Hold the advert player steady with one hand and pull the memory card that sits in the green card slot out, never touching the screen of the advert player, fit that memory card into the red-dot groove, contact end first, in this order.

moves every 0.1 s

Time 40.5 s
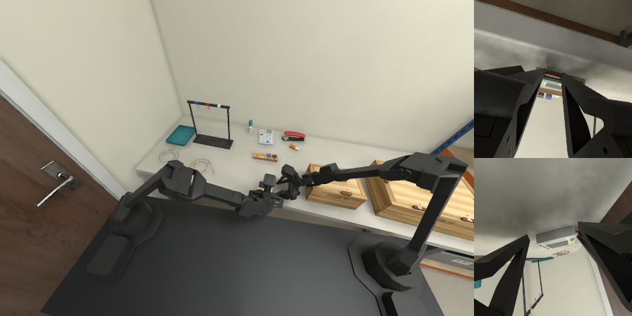C547 R544674356434574515481504402066 L536674351523573565404505528023

R499494511 L511492508499499499500
R498493509
R498493508501500501500 L506492504
hold
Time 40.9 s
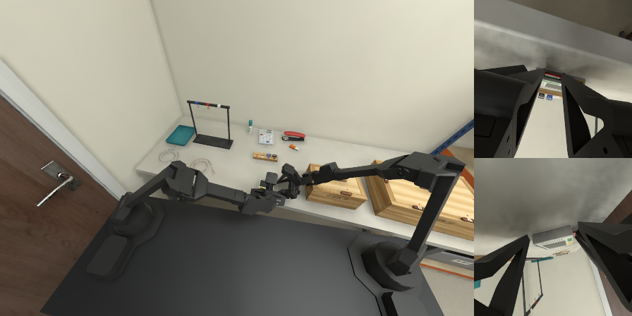C547 R544675356434574515483504402066 L538674352522573564404505527023

hold
hold
R497493509 L504492504500499498510
R495493510501500501500 L504492504500499498507
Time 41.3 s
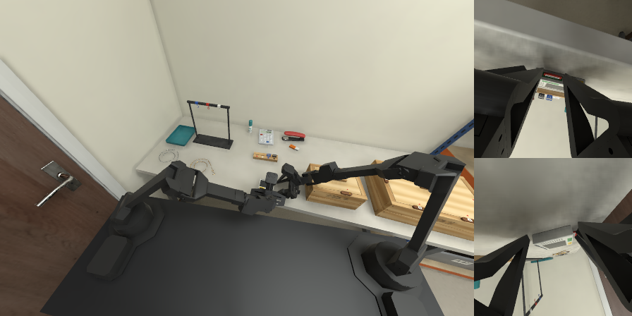C547 R544674357434574514483504402066 L537675352522574564404505527033

R490493508501499501500 L505491504
R486493506501498501500
R485493505502497501500
R485493503
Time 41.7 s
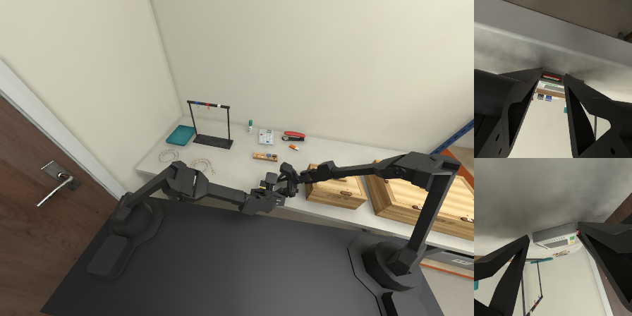C547 R542675358434574513484503401066 L537675352521574564404505526030

L505490505
R492493504501499502482 L505490506
L505491507
L505491508
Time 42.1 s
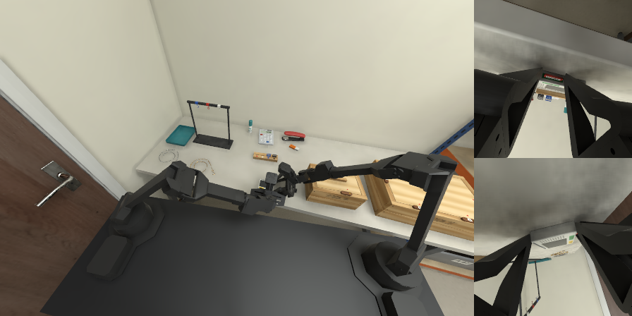C547 R541675358434574512485503401059 L537675352521574564404505526030

hold
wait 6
R496495502501500501500 L503484507501499497480
R497497502 L502479507501500496500
R497499501500499500500 L502477506500500495500
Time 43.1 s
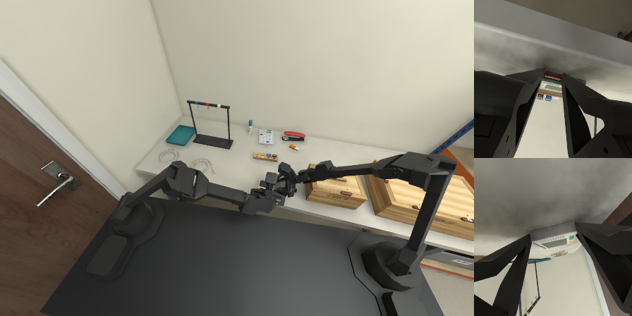C547 R542682360434574513484503401059 L539682354522574564404505528023

R498500500 L503477504500500495500
R500501501500500499500 L505478493500501495500
R503501504500502499500 L508480480499502496500
R506501507 L509482469498504496500
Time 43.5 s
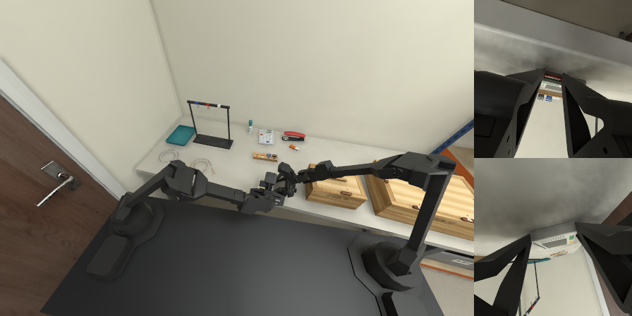C547 R541675358434574512486503401059 L537675352522574564404505528023

R508501510501503499500 L511484460497506497500
R509501512501504499500 L511485457497507497500
L512485458497507497500
R506501509500503500500 L509483468497505497500
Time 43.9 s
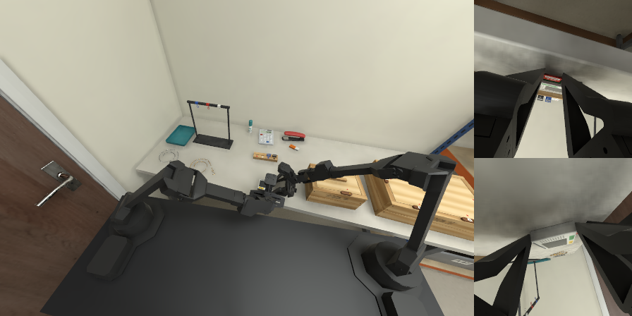C547 R542682360434574513485503401059 L538682351522575562404505529023

R504502505500502500500 L507481480497503497500
R502502502500501500500 L504480487497502497500
R500502499500500499500 L502478492497500498500
R499501499500500500500 L501477491497500498500
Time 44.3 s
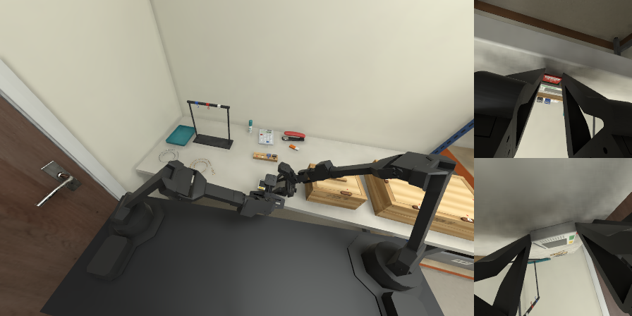C547 R542682360434574513485503401059 L537682349521577560404505528023

R499499500 L501477490497500497500
R498497501 L501475489498500497500
R497495502501500501500 L502474488
L504474490
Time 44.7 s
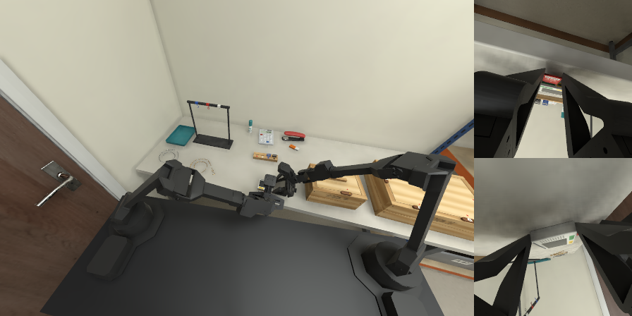C547 R541675358434574512486503401059 L534674345519579558403504526023

hold
L506477496500501496500
R497495502
R497495502501500501510
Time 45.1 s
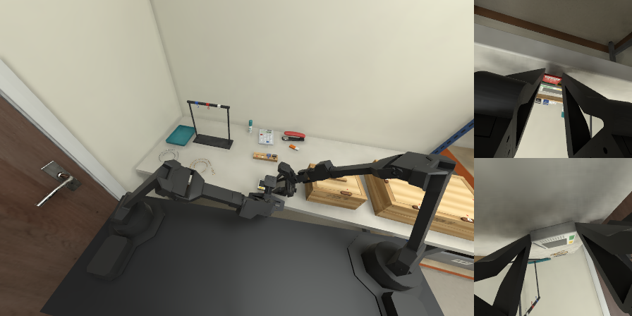C547 R541675358434574512486503401059 L534673343519579558404504526023

L503476499
R497494502 L500471500500501497500
R497485503502502501500 L495460504501502499500
R498474504502504501500 L491448509502505501500
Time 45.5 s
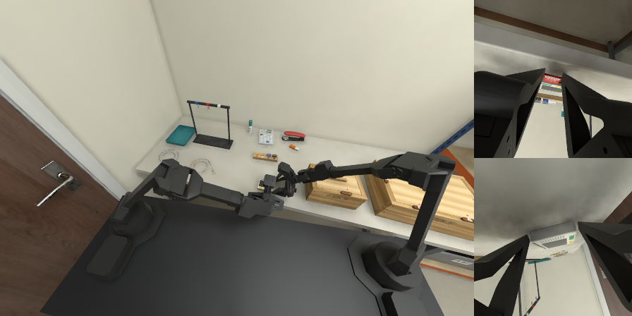C547 R541675358434574512485503401066 L533672343519580558404503527023

R500458504502508501500 L490441517503510505500
R504444503502512500500 L490439525504516510500
R514438503502516499500 L492440533506523515500
R526436503502519498500 L495442537508529518500
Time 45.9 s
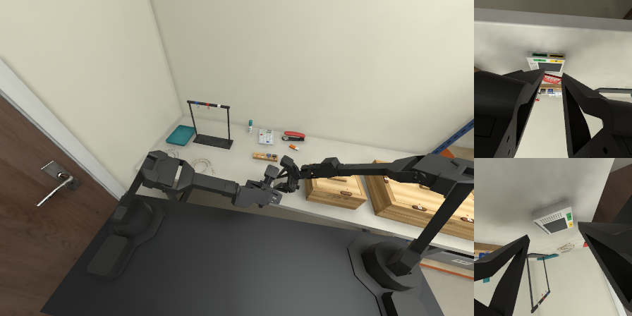C547 R543664359438576519471500404066 L529659348517580557411488544023

R538438502502521498500 L497447540509536522500
R548442500502521497500 L499453542510540525500
R558449501502522497500 L500463545510543528500
R563457502502521496500 L501472548510544530500
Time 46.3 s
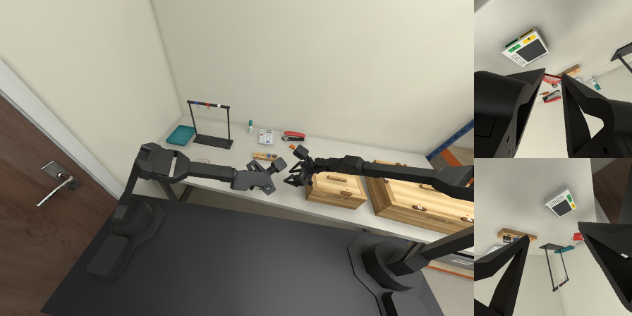C547 R556648358446578531449500414066 L526651360516580557448457574023

R555468501502517497500 L502476550510544530500
R542477500502512498500 L503478551510544530500
R525485500502507499500 L503484551509544530500
L504486551509544530500
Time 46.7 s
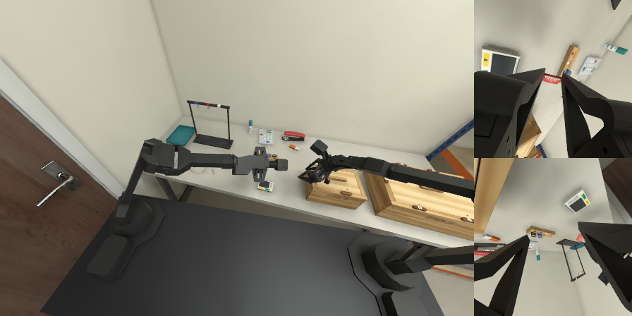C547 R570642358455580539436502423066 L526648375515581557511441580023

L504488551509544530500
L505489552509544530500
L506491551509544531500
L507493551509544531500
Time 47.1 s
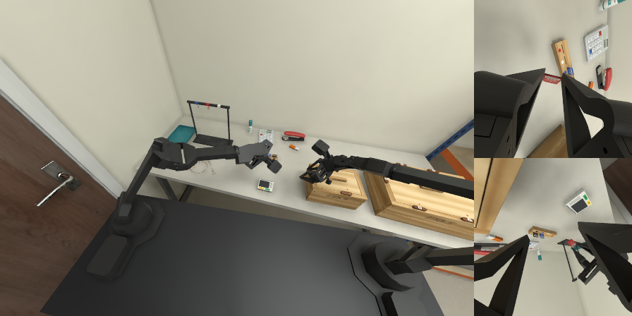C547 R571641358456580539436502423066 L526648390513581556569452554023

L507496550509544530500
L507498549508543529500
L506501546508540527500
L506503543507536524500
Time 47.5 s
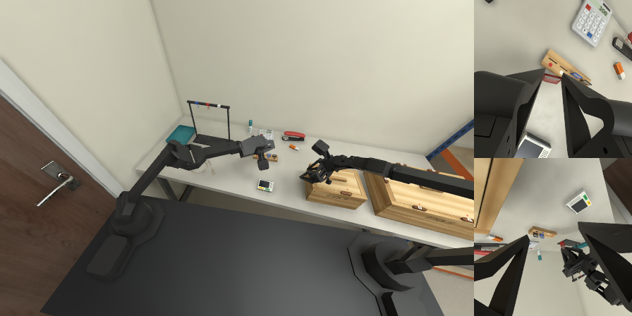C547 R571641358456581539436502423066 L527651405512582556598481507023

L506504535506528518500
L506502528504519512500
L506498520503510505500
L505495514
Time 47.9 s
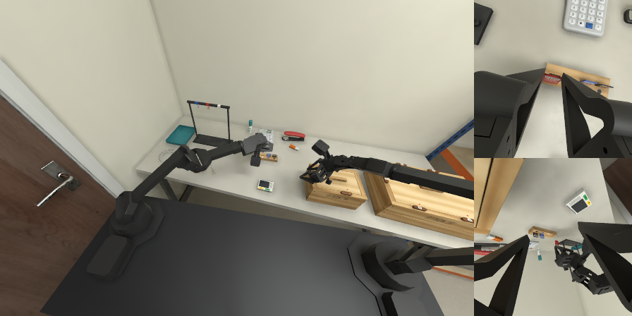C547 R571641358456581539436502423066 L528657414510582556598501480023

hold
hold
hold
hold
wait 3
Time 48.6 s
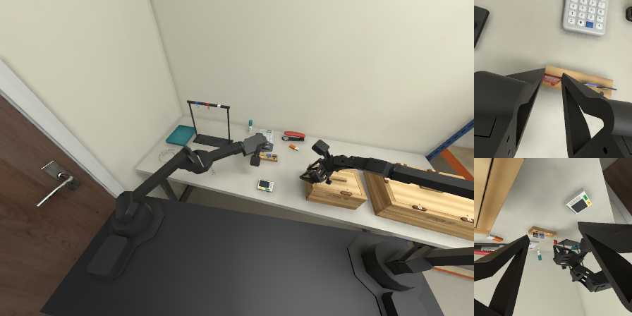C547 R571642358456581539436502423066 L528658415511582556598502479023

L504487507
L506490510503501497500
L507493512503500495500
L508493513504499494500
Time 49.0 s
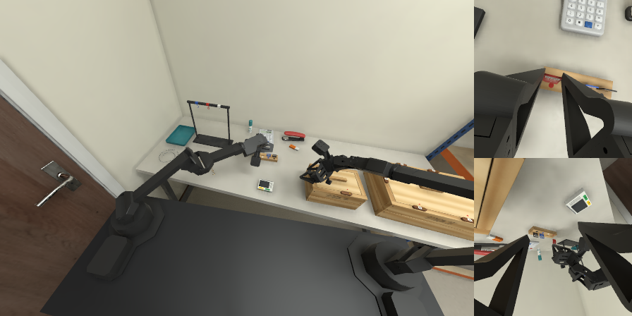C547 R571642358456581539436502423066 L530659416512582557598501478023

L507487512504499493500
L505480510504499493500
L504477508504499493500
L502477506504499494500
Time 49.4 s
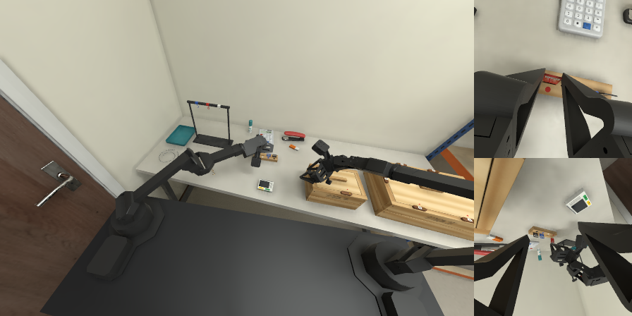C547 R571642358456581539436502423066 L531661418514580558598498479023

hold
hold
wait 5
L502482504502500497500
L501493503501500499500
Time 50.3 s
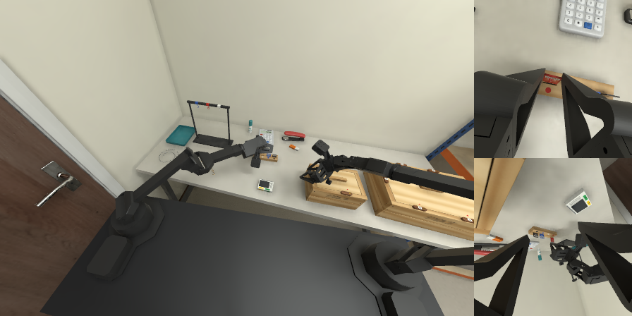C547 R571642358456581539436502423066 L530662418514580558598498479023

L500497503
L500499503
L501497503501500499500
L500496503
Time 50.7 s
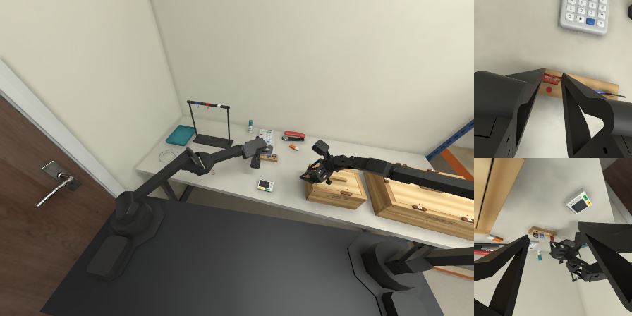C547 R571642358456581539436502423066 L530665418514580558598499479023

L499495505501499499500
L499492506501499499500
L498492507
hold
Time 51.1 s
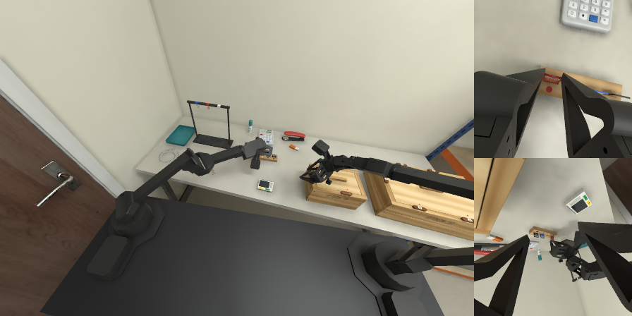C547 R571642358456581539436502423066 L530666418513581558598499479023

hold
hold
hold
hold
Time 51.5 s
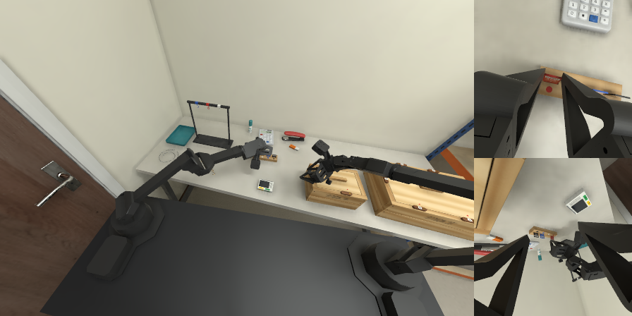C547 R571642358456581539436502423066 L530666418513581558598499479023

hold
hold
hold
hold
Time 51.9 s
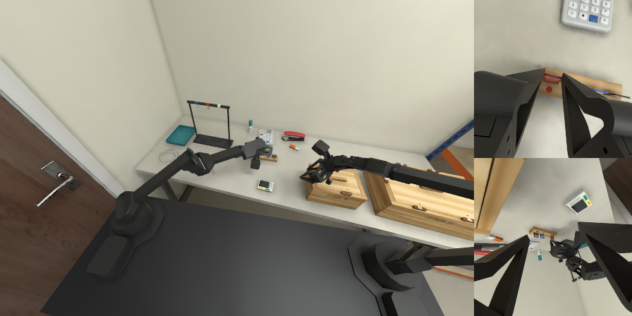C547 R571642358456581539436502423066 L530666418513581558598499479023

hold
hold
hold
hold
L502480504504500496500
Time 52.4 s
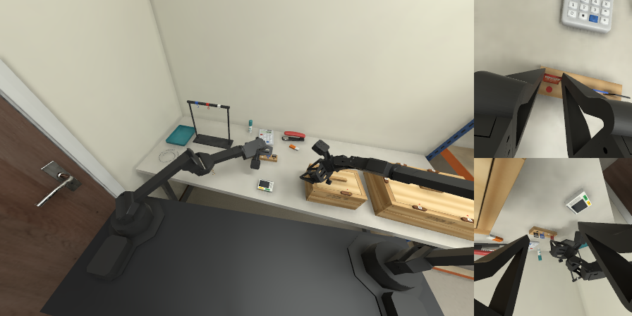C547 R571642358456581539436502423066 L530666418513581558598499479023

L506471501506500494500
L506470499508500493500
L506471497509501492500
L506471497510501492500
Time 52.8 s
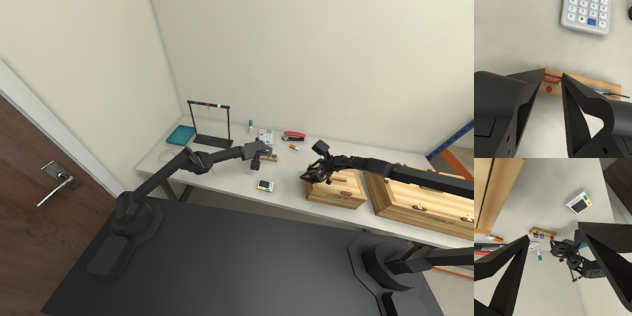C547 R571642358456581539436502423066 L530666418514578561598498480023

L506472497509502492500
L506473498508502492500
L505473499507501492500
L504474502505501492500
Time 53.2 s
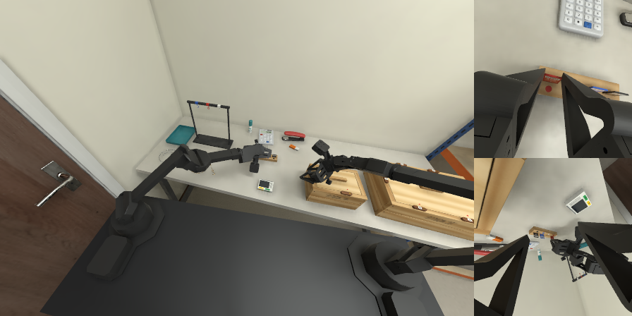C547 R571642358456581539436502423066 L530667417518573566598495479023

L503474505504500493500
hold
hold
hold
hold
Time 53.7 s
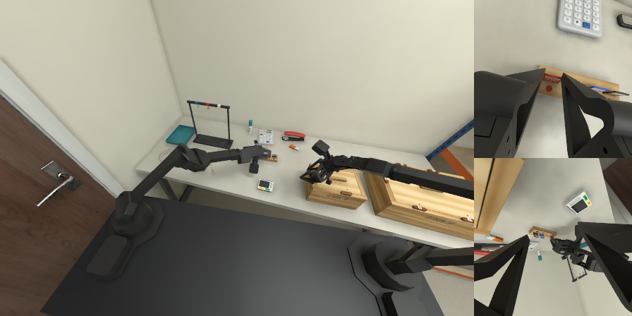C547 R571642358456581539436502423066 L530667417520572566597494478023

hold
L502472506
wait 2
L502472506503499495510
L502472506503499495508
hold
L503469505
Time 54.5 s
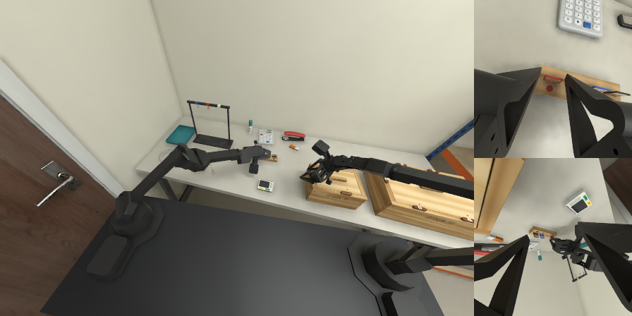C547 R571642358456581539436502423066 L529667417520572567597493479033

L505461505503500495500
L507452503
L505444499502501496500
L504437494
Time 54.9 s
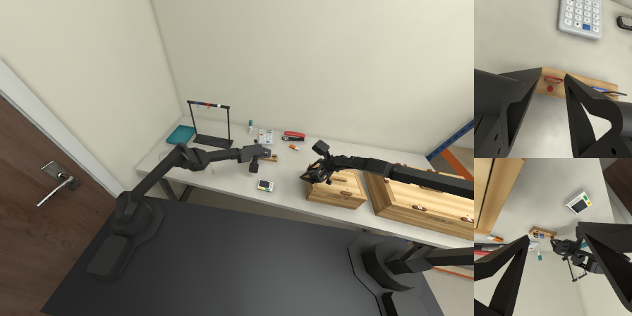C547 R571642358456581539436502423066 L529665416519573566598494479031

L502428488
L499424481
L498424475
L497426472502502497500
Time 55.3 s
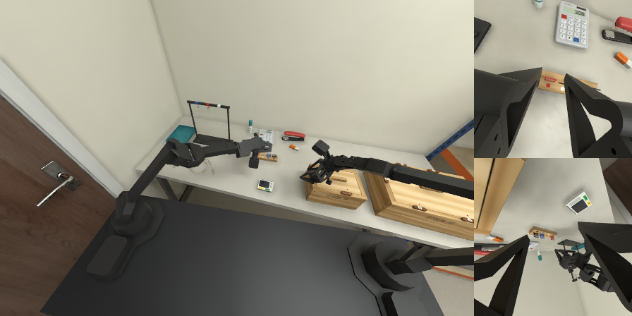C547 R571642358456581539436502423066 L528652413519572566597493479031

L498436474
L499448480
L500460487
L500468494502500496500
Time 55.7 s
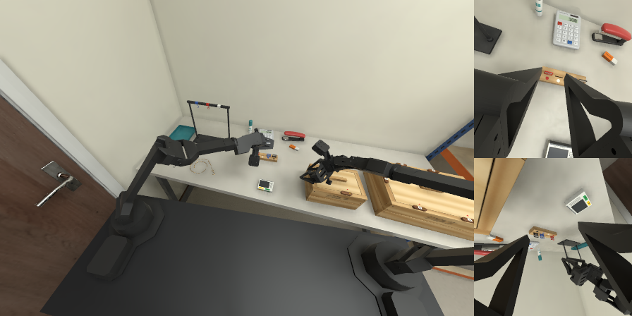C547 R571642358456581539436502423066 L527640406520572566597494478031

hold
L501474499
hold
hold
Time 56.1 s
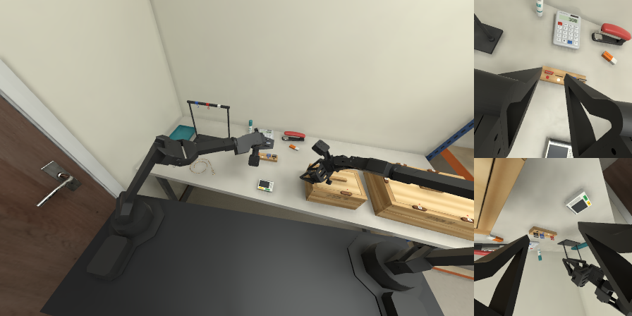C547 R571642358456581539436502423066 L527639405519573566597494478031

hold
hold
hold
hold
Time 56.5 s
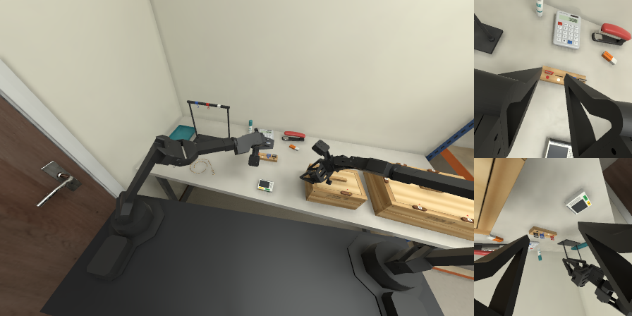C547 R571642358456581539436502423066 L527639405519573566597494478031

done
